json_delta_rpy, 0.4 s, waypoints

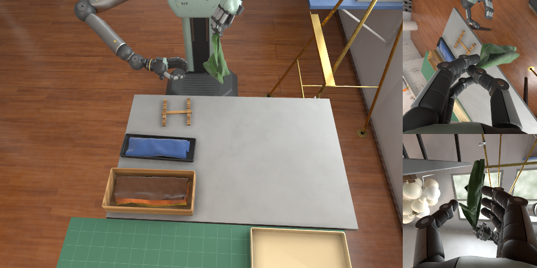R 497 -41 838, 17 98 -9, -98 17 1, 40, tips 0 -30 145, 23 28 146, 0 28 147, -23 28 147. L 502 118 1079, 33 -50 -80, -51 62 -60, 0, tips 0 5 144, 23 8 143, 0 -9 150, -23 7 143. Base. Camera 1513 134 1870, -54 -6 -84, -5 100 -4

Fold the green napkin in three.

{"right": {"position": {"x": 0.3, "y": 0.2, "z": 36.0}, "thumb": {"thumb_x": 0.0, "thumb_y": -0.6, "thumb_z": 0.0}, "index": {"index_x": 0.0, "index_y": -0.2, "index_z": 0.0}, "middle": {"middle_x": 0.0, "middle_y": 0.2, "middle_z": 0.0}, "ring": {"ring_x": 0.0, "ring_y": -0.2, "ring_z": 0.0}}, "left": {"position": {"x": -0.5, "y": 0.0, "z": 36.1}, "rotation": {"roll": -0.1, "pitch": 0.0, "yaw": 0.0}, "thumb": {"thumb_x": 0.0, "thumb_y": -12.9, "thumb_z": -6.5}, "index": {"index_x": 0.0, "index_y": 0.3, "index_z": -0.2}, "middle": {"middle_x": 0.0, "middle_y": 16.6, "middle_z": -7.0}, "ring": {"ring_x": 0.0, "ring_y": 0.3, "ring_z": -0.2}}, "base": {"forward": 0.1, "left": 0.2, "turn_left": 0.0}}
